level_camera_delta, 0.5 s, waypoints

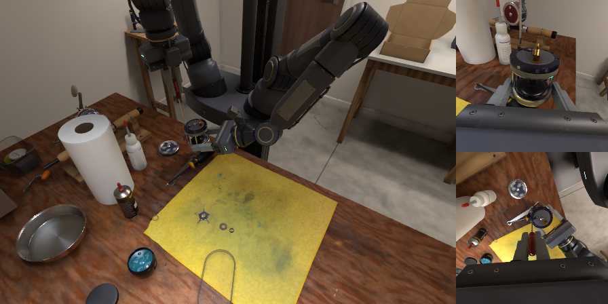R -138 338 598, 10 99 -3, 82 -7 58, 11. L -89 521 606, -91 34 25, 27 0 96, 69. Base. Camera 594, 0 69 73, 100 0 0

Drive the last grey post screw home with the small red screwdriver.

R497503503499494501489 L500499500500500501490 B500500500
